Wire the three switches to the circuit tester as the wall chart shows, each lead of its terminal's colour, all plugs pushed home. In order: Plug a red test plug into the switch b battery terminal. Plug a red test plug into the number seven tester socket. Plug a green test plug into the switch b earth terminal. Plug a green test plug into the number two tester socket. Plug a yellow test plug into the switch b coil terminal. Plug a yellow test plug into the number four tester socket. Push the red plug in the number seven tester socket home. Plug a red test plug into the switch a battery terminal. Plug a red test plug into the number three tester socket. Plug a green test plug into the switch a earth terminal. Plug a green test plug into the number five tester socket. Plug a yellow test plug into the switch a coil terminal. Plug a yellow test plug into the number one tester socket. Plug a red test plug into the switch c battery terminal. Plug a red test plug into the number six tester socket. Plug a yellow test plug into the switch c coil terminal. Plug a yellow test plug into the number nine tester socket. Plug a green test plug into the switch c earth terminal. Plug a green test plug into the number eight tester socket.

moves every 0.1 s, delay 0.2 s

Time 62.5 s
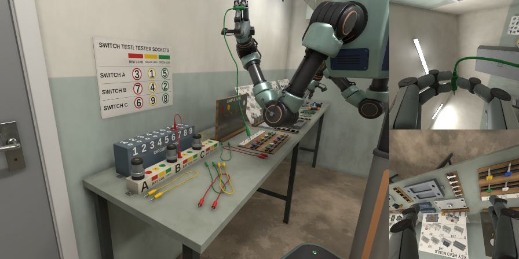C516 R661553582489589543421519441126t500425646i512574647m488574647e710550511 L532459451467450420481587454005t500512630i512490631m488490631e576546449

hold
hold
hold
hold
hold
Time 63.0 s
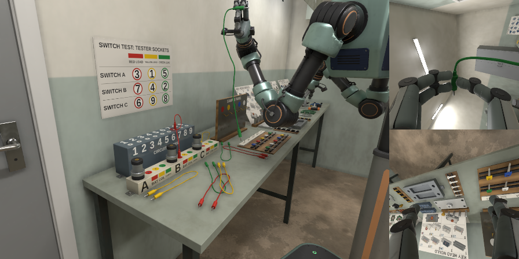C516 R661553582489589543421519441126t500425646i512574647m488574647e710550511 L532459450467450420481587454005t500512630i512490631m488490631e576546449

hold
hold
hold
hold
hold
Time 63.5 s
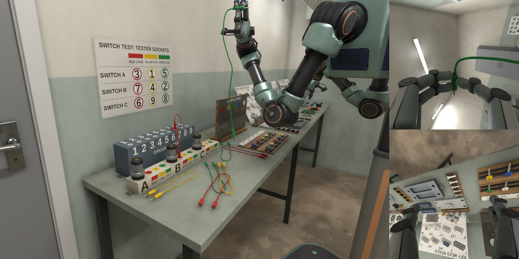C516 R661553582489589543421519441126t500425646i512574647m488574647e710550511 L532459450467450420481587454005t500512630i512490631m488490631e576546449

hold
hold
hold
hold
hold
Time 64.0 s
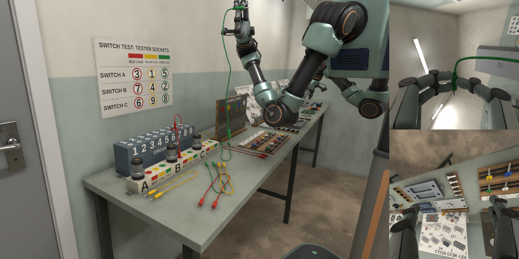C516 R661553582489589543421519441126t500425646i512574647m488574647e710550511 L532459450467450420481587454005t500512630i512490631m488490631e576546449

hold
hold
hold
hold
hold
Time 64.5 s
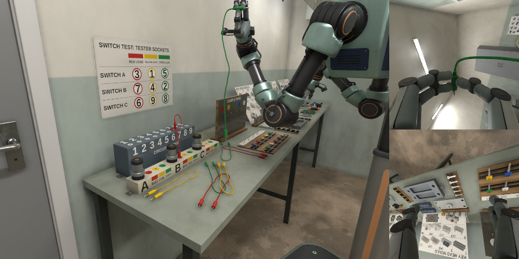C516 R661553582489589543421519441126t500425646i512574647m488574647e710550511 L532459450467450420481587454005t500512630i512490631m488490631e576546449

hold
hold
hold
hold
hold
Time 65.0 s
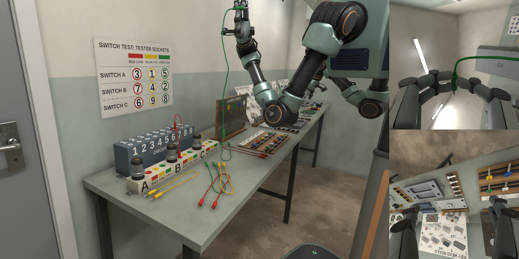C516 R661553582489589543421519441126t500425646i512574647m488574647e710550511 L532459450467450420481587454005t500512630i512490631m488490631e576546449

hold
hold
hold
hold
hold
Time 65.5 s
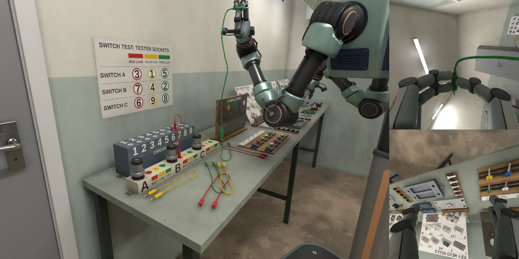C516 R661553582489589543421519441126t500425646i512574647m488574647e710550511 L532459450467450420481587454005t500512630i512490631m488490631e576546449

hold
hold
hold
hold
hold
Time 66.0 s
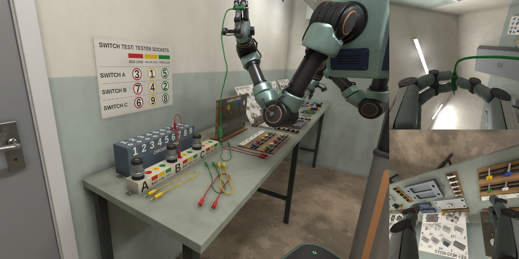C516 R661553582489589543421519441126t500425646i512574647m488574647e710550511 L532459450467450420481587454005t500512630i512490631m488490631e576546449

Lt500485490i500515490m500514491
hold
hold
hold
hold
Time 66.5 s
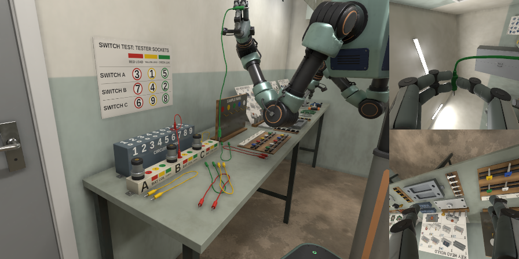C516 R661553582489589543421519441126t500425646i512574647m488574647e710550511 L532459450467450420481587454005t500512630i512490631m488490631e576546449

hold
hold
hold
hold
hold
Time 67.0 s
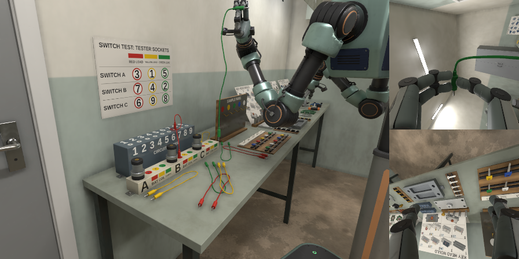C516 R661553582489589543421519441126t500425646i512574647m488574647e710550511 L532459450467450420481587454005t500512630i512490631m488490631e576546449

hold
hold
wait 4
L504503499504499501500
L508507499509498502500
L511510499512497502500
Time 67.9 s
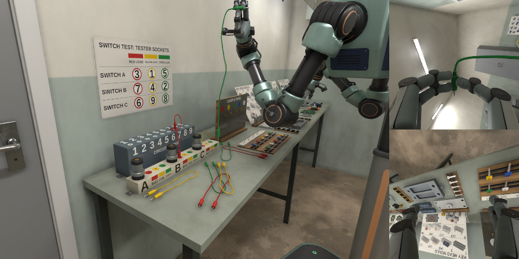C516 R661553582489589543421519441126t500425646i512574647m488574647e710550511 L533459450468452418481588456005t500512630i512490631m488490631e577546450

L513513499513497503500
L514516499512496505500
L516518499510496506500
L516519499508496507500
L517520499506496509500
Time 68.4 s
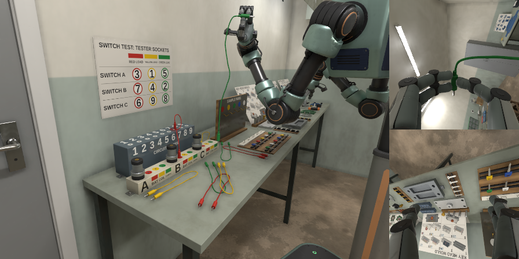C516 R661553582489589543421519441126t500425646i512574647m488574647e710550511 L539466450475467409478594472005t500512630i512490631m488490631e583545459

L517522499503495510500
L516525498501496510500
L515531495498500512500
L513536492497503514500
L504535490498508512500
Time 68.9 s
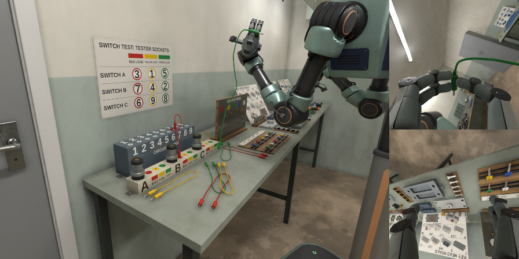C516 R661553582489589543421519441126t500425646i512574647m488574647e710550511 L548481450486469406461589476005t500512630i512490631m488490631e593548454

L494533489499512508500
L488542490498516506500
L485551492498520506500
L479550492501524503500
L473544491504528499500
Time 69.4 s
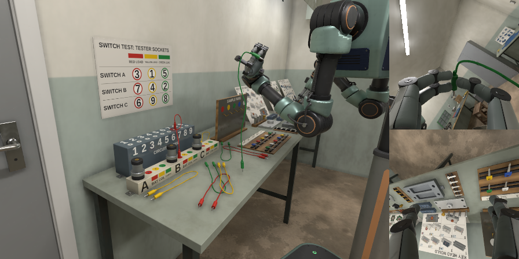C516 R661553582489589543421519441126t500425646i512574647m488574647e710550511 L546500446472462412444581483005t500512630i512490631m488490631e607551434

L473532493503530496500
L477523497501531495500
L483518502500532494500
L489515506499532494500
L495513510498532494500
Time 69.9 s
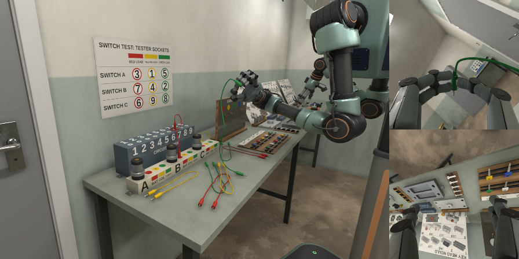C516 R661553582489589543421519441126t500425646i512574647m488574647e710550511 L531520444430466438446583515005t500512630i512490631m488490631e620546414

L498513514497532493500
L501513518497531492500
L502514522498531491500
L503517527498530489500
L502520531498530487500
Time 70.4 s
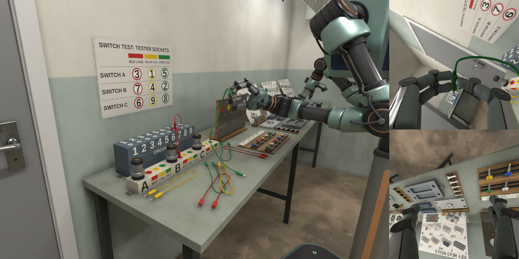C516 R662553582489589543421519441126t500425646i512574647m488574647e710550511 L529529454403477493477590537005t500512630i512490631m488490631e631533394

L500523535498529485500
L497527538498527483500
L495529540498525481500
L495529541498524479500
L497527539497522478500
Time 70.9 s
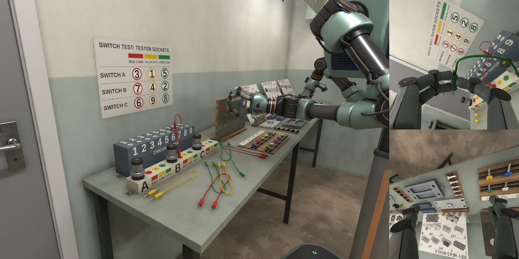C516 R662553582489589543421519441126t500425646i512574647m488574647e710550511 L529541472408502539517592536005t500512630i512490631m488490631e614527378

L499525535496520478500
L500522532496518478500
L501521530496518478500
L501519527498517479500
L501517522500516479500
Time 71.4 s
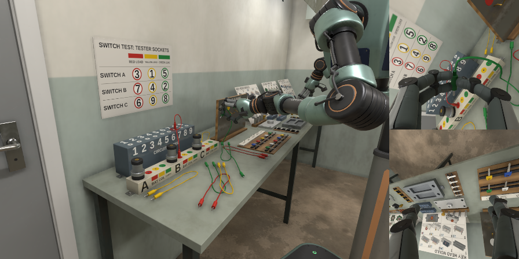C516 R661553582489589543421519441126t500425646i512574647m488574647e710550511 L529555493436537568561578515005t500512630i512490631m488490631e577522376

L501515516505516480500
L500514507510516481500
L498513499515514482500
L495511490519511484500
L492510482522509484500
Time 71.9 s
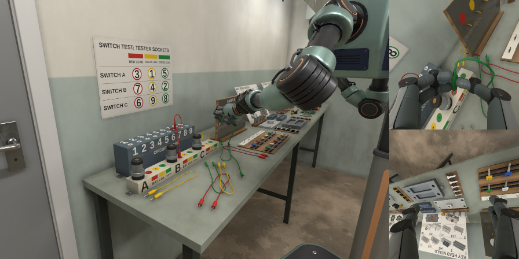C516 R661553582489589543421519441126t500425646i512574647m488574647e710550511 L529565502475546585586551497005t500512630i512490631m488490631e556509379

L487511472524504484500
L480510465524498484500
L472506462522488486500
L467503462517479488500
L463506465513473490500
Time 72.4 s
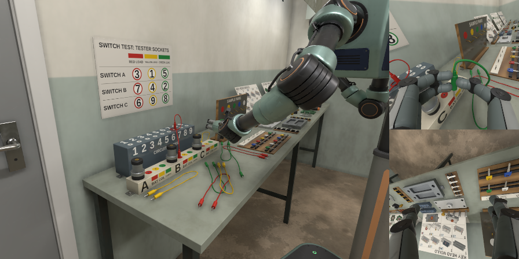C516 R661553582489589543421519441126t500425646i512574647m488574647e710550511 L521570489489513598597523508005t500512630i512490631m488490631e563515378

L462511473509472492500
L464518490505477494500
L468524507503484496500
L476524519502492498500
L484521521
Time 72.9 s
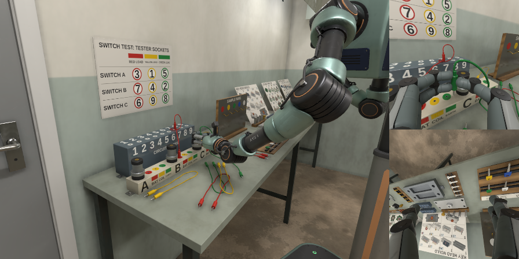C516 R661553581489589544421519441126t500425646i512574647m488574647e710550511 L500576477450501586586503550005t500512630i512490631m488490631e571527384

L490515517
L493509512
L497503506
L500500502
hold
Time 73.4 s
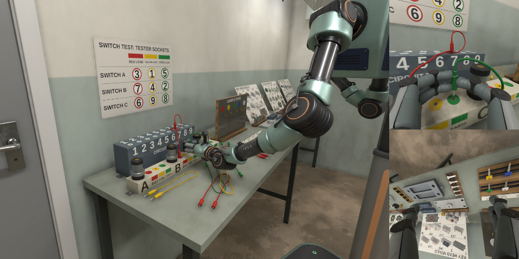C516 R661553582489589543421519441126t500425646i512574647m488574647e710550511 L492585486446500584584501554005t500512630i512490631m488490631e572536397

hold
hold
L501502499499499500500
L502505498
L502505498500499500500
L501504499
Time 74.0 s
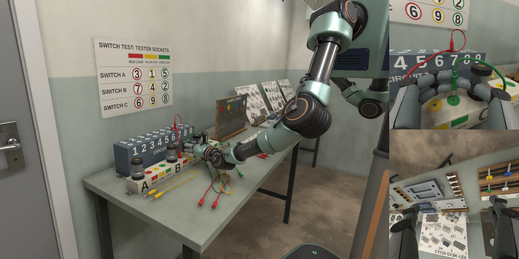C516 R661553582489589543421519441126t500425646i512574647m488574647e710550511 L492587486445501584584502555005t500512630i512490631m488490631e572537397

L501503500
L501502500
hold
L500500500
L499500501
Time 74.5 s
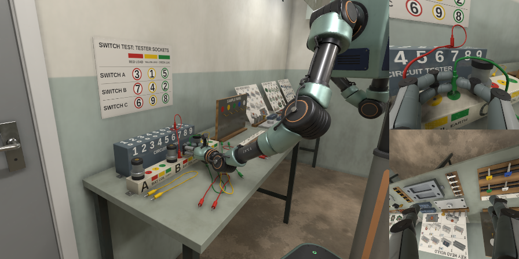C516 R661553582489589543421519441126t500425646i512574647m488574647e710550511 L492589486445501583583502555005t500512630i512490631m488490631e573538399

L500500501
L501500500
L501500499
L501501499
L501502499
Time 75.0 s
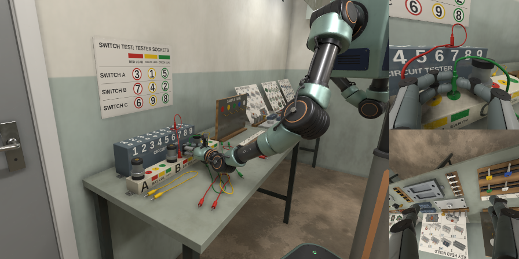C516 R661553582489589543421519441126t500425646i512574647m488574647e710550511 L492589486445501583583502555005t500512630i512490631m488490631e573538400

hold
hold
L501504499
L501507499
L501510499
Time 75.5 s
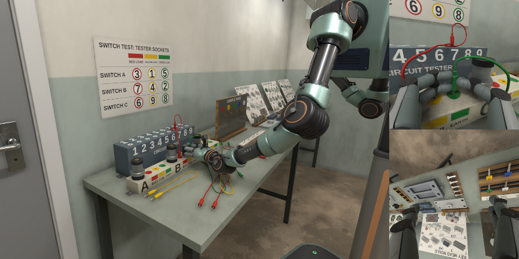C516 R661553582489589543421519441126t500425646i512574647m488574647e710550511 L492590486445501583583502555005t500512630i512490631m488490631e573538401

L500510499
L500512499
L500514499
L501514498t500484489i500514492
L502512497
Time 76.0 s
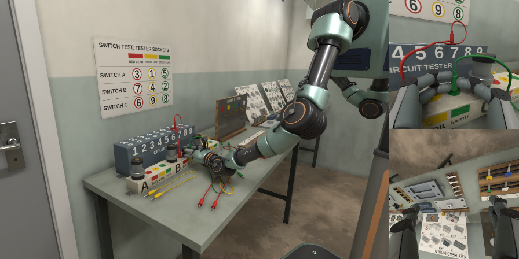C516 R662553581489589544421519441126t500425646i512574647m488574647e710550511 L492593486445500584584502555005t500512630i512490631m488490631e573540404

L501512498
L500512498
L500508498
L500505498
L500502498
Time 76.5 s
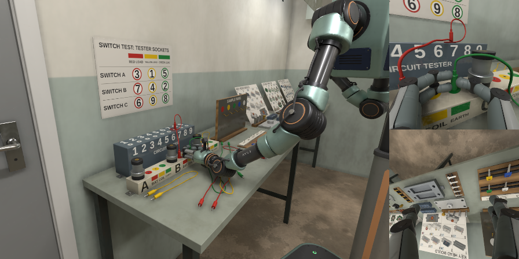C516 R662553581489589544421519441126t500425646i512574647m488574647e710550511 L492593486445501584584503555005t500512630i512489632m488489631e573540404

L500500499
L500499499
hold
hold
Lt500488492i500511494m500511494
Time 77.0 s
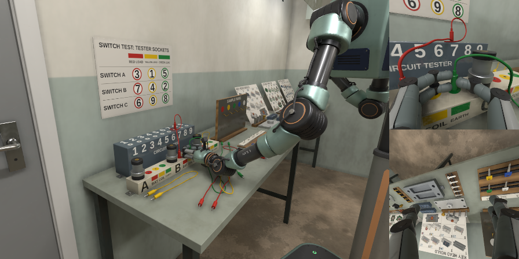C516 R661553582489589543421519441126t500425646i512574647m488574647e710550511 L492593486445502584584503555005t500512630i512489632m488490631e573539402

Lt500496497i500504498m500504498
Lt500501500i500499500m500499500
Lt500502500i500498500m500498500
L501500499t500504500i500496500m500496500
Lt500504500i500495500m500495500
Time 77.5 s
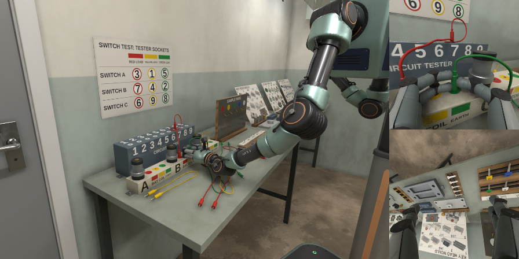C516 R661553582489589543421519441126t500425646i512574647m488574647e710550511 L492593486445501583583502555007t500513630i512489632m488489631e573539402

Lm500495500
Lm500495500
L501500498
L504500494m500496501
L508499488
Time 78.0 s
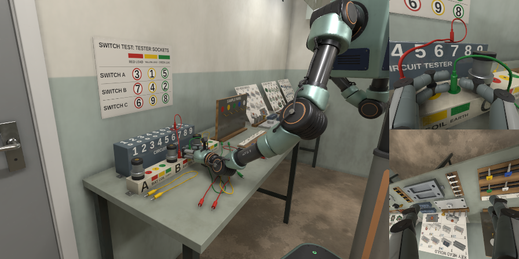C516 R661553582489589543421519441126t500425646i512574647m488574647e710550511 L492592486445501583583502555015t500517630i512484632m488484631e573539402

L513498480
L518495474
L522489468m500501500
L526483464499501500500
L531478470494503503500i500501499m500502499
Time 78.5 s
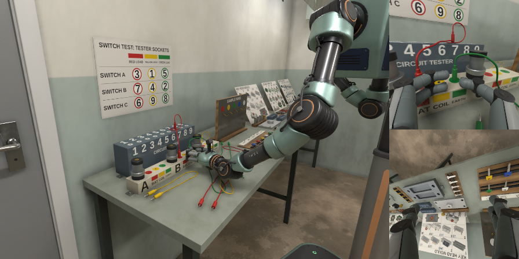C516 R661553582489589543421519441126t500425646i512574647m488574647e710550511 L499591475445502583583502555017t500517630i512484632m488482632e576534391

L535476480487506506500t500499500m500502499
L531483502480510508500
L526492521476514509500
L522498534475516511500m500501500
L519501537475517512500
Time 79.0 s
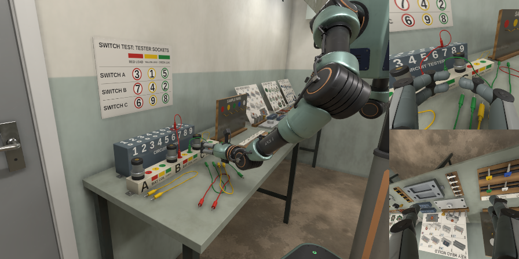C516 R661553581489589544421519441126t500425646i512574647m488574647e710550511 L515582470456520587589524540014t500516630i512485631m488484631e571514373

L517502536476517511500
L516502535477516511500
L515502536477517512500
L516501536476518512500
L516500536476519511500
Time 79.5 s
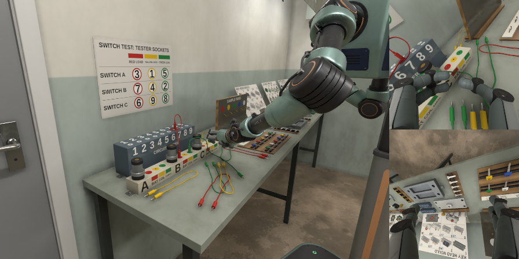C516 R661553582489589543421519441126t500425646i512574647m488574647e710550511 L524585489474549583585552496014t500516630i512485631m488485631e566516377

L514501536477520511500
L513501535478521509500
L514500534478522508500
L514500533478523508500
L514500532478524507500
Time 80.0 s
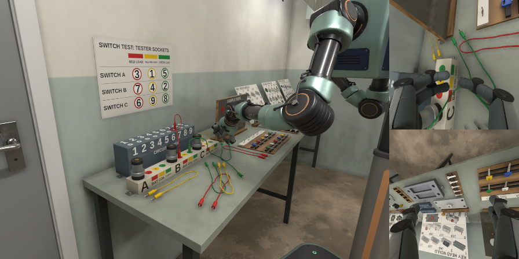C516 R661553582489589543421519441126t500425646i512574647m488574647e710550511 L532586508489576564563555445014t500516630i512485631m488485631e572537399

L514500532478524505500
L514500531478524504500
L514500531479524504500
L514501530479523504500
L513504527480521503500
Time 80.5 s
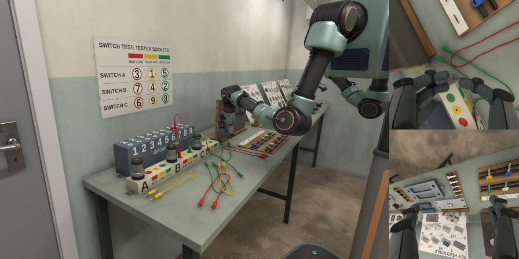C516 R661553582489589543421519441126t500425646i512574647m488574647e710550511 L540587527501596529520528406014t500516630i512485631m488485631e581548441

L512506524482519503500
L510512518485516503500
L507517513489512503500
L504518507494507502500
L502515501
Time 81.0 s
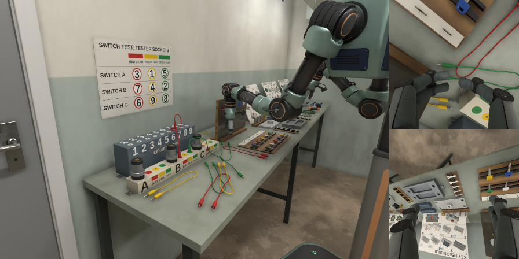C516 R661553582489589543421519441126t500425646i512574647m488574647e710550511 L546594537501600501490501401014t500516630i512485631m488485631e587542468

L501510498
hold
hold
hold
hold
L500500490500499500500
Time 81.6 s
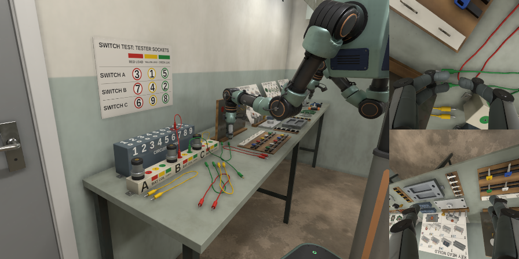C516 R661553582489589543421519441126t500425646i512574647m488574647e710550511 L546598537500600500489500401014t500516630i512485631m488485631e587542469

L500500480500497500500
L500500476500497500500
L500500475500497500500
L500501476500497500500
L500501476500497500500
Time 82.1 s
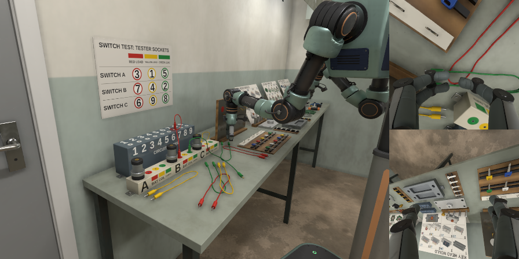C516 R661553582489589543421519441126t500425646i512574647m488574647e710550511 L545598528500600500493500400014t500516630i512485631m488485631e589545461

L500501476500497500500
L500501476500497500500
L501501477500498500500
L500501476499498500500
L500500477500497500500
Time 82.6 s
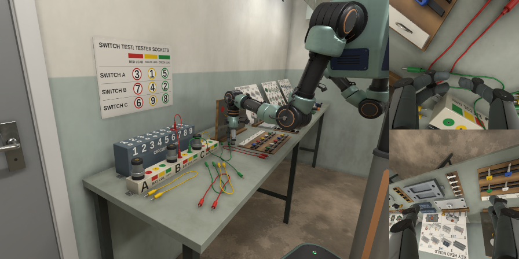C516 R661553582489589543421519441126t500425646i512574647m488574647e710550511 L545599516500600501498501400014t500516630i512485631m488485631e589549449

L500500476500497500500
L500501476500497500500
L500501477500497500500
L500501476500497500500
L501501477500497500500
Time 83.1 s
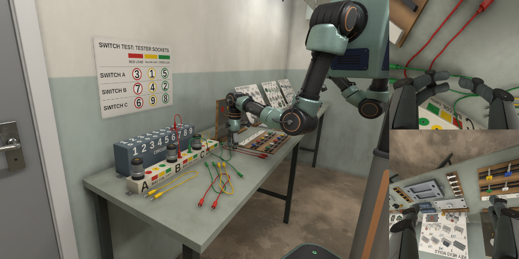C516 R661553582489589543421519441126t500425646i512574647m488574647e710550511 L545600503500600500503500400014t500516630i512485631m488485631e588550437

L500501476500497500500
L500500476500497500500
L500500476500497500500
L500501477500497500500
L500501477
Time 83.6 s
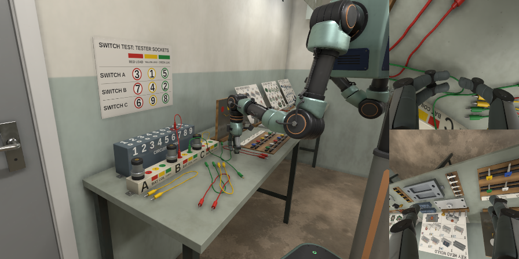C516 R661553582489589543421519441126t500425646i512574647m488574647e710550511 L544600490499600500510501400014t500516630i512485631m488485631e586549423

L501501476500498499500
L501501476500497499500
L501501477500497500500
L500500477500497500500
L500500476500497500500
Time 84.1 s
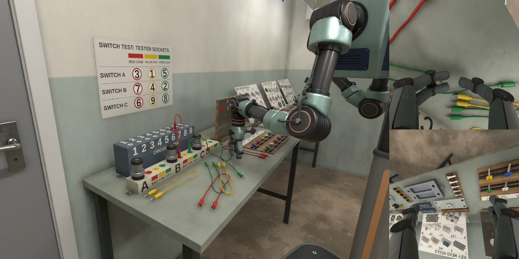C516 R661553582489589543421519441126t500425646i512574647m488574647e710550511 L544601478500600500514500401014t500516630i512485631m488485631e581544408

L500501477500497500500
L501501476500497500500
L500500477500497500500
L500501476500497500500
L500501477500497500500
